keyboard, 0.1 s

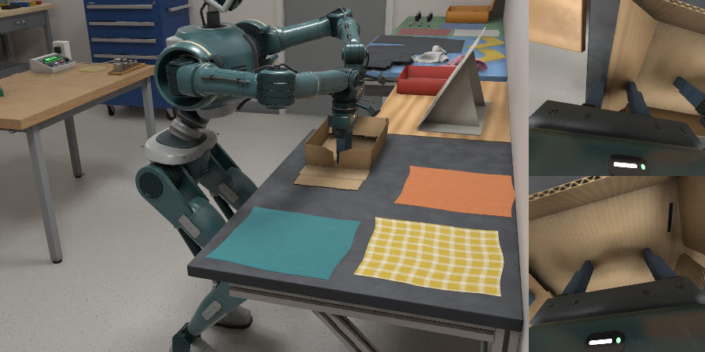R 204 563 1556, 1 100 0, -33 0 -94, 89. L 250 528 1730, 0 100 0, -35 0 -94, 38. Base. Camera 1358, -1 37 93, 100 4 0

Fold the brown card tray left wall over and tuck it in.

L> x1
